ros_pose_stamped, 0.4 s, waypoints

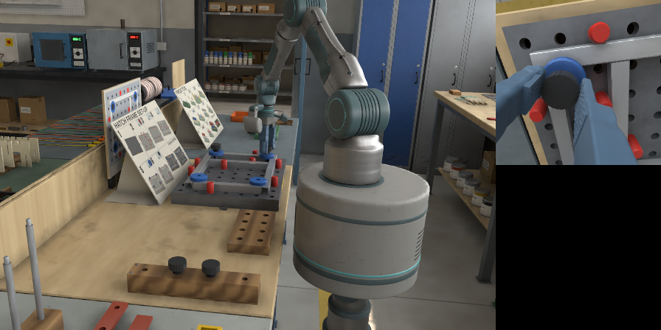R 459 -408 99, -1 0 -100, 11 99 0, 38. Base. Camera -217 1200 598, 40 -86 -31, -90 -43 2
pose: {position: {x: 0.4586, y: -0.4080, z: 0.0985}, orientation: {x: -0.056, y: -0.998, z: -0.001, w: 0.004}}
gripper: {position: 0.0384}
base: {forward: 0.0000, left: 0.0000, turn_left: 0.000}

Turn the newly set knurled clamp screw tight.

pose: {position: {x: 0.4726, y: -0.4187, z: 0.0987}, orientation: {x: -0.531, y: -0.847, z: -0.002, w: -0.001}}
gripper: {position: 0.0273}
base: {forward: 0.0002, left: 0.0002, turn_left: 0.000}
